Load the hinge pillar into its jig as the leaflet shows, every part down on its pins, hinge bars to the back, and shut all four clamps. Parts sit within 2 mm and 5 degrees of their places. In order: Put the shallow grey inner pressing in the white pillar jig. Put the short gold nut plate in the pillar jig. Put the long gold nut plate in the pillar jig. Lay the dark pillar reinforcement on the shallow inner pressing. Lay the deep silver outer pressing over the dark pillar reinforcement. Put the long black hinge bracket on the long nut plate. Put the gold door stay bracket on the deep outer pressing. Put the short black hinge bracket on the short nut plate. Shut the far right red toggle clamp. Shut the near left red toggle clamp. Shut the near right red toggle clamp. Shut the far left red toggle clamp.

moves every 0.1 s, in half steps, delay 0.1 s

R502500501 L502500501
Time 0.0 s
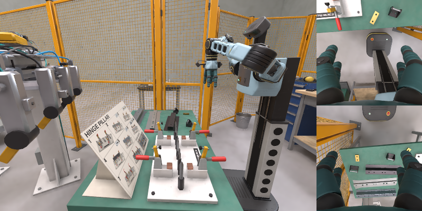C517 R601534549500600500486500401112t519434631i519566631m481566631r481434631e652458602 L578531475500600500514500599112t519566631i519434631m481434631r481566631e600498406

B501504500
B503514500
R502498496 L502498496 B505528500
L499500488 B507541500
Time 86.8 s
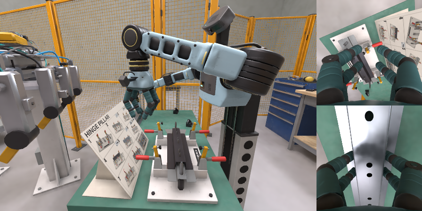C517 R451613555501600500600499492045t519470630i519531631m481531631r481470631e525533561 L485537366500600500409500542026t519522631i519479631m481479631r481521631e554504339

R523402476
R541378458
R556372443
R567378429
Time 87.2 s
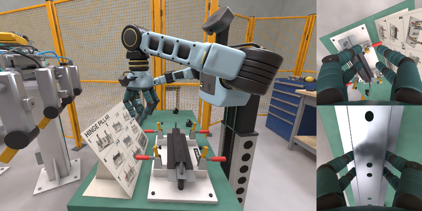C517 R455599551500600500600500492045t519470630i519531631m481531631r481470631e530527568 L485537367500600500409500542026t519522631i519479631m481479631r481521631e554504339

R574392419
R577402409
R581412402
R583420396
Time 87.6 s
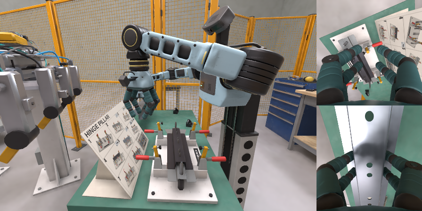C517 R466583538499600500600501492045t519470630i519531631m481531631r481470631e535523573 L485537366500600500409500542026t519522631i519479631m481479631r481521631e554504339

R585428393
R583436387e487486494
R582442385e476486486
R580448381
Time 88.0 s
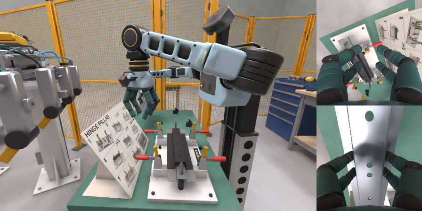C517 R480572519499600501600501492045t519470630i519531631m481531631r481470631e535520573 L485537366500600500409500542026t519522631i519479631m481479631r481521631e554504339

R581452379
R577456378498498499500
R576460375
R574466371
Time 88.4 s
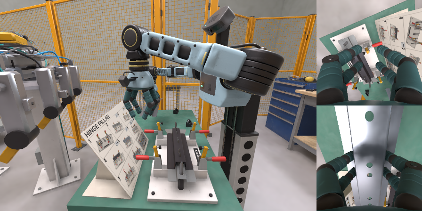C517 R490567503499600501600501492045t519470630i519531631m481531631r481470631e527520567 L485537366500600500409500542026t519522631i519479631m481479631r481521631e554504339

R570470370
R567474366
R565476367
R564480364
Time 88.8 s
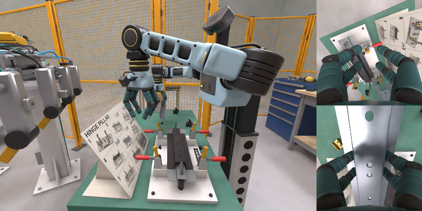C517 R501563482499600501600501493045t519470630i519531631m481531631r481470631e515521553 L485537366500600500409500542026t519522631i519479631m481479631r481521631e554504339

R559484364
R557488363498498499500
R554494361
R550500360
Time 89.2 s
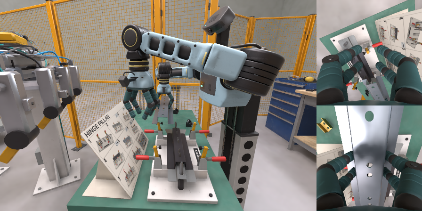C517 R511562458500600501600500493045t519470630i519531631m481531631r481470631e506521532 L485537366500600500409500542026t519522631i519479631m481479631r481521631e554504339

R548508361
R543516361
R541524364
R535536368
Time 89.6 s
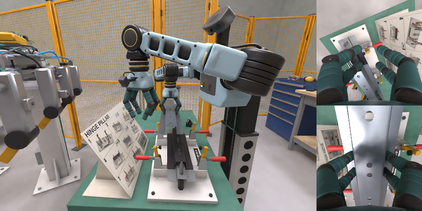C517 R516565438500600501600500493045t519470630i519531631m481531631r481470631e505521510 L485537366500600500409500542026t519522631i519479631m481479631r481521631e554504339

R532548373
R526562390
R521570410
R514564440
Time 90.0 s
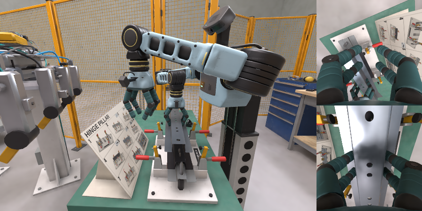C517 R521574418500600501600500493045t519470630i519531631m481531631r481470631e509524492 L485537366500600501409500542026t519522631i519479631m481479631r481521631e554504339

R508552466
R504530487
hold
hold
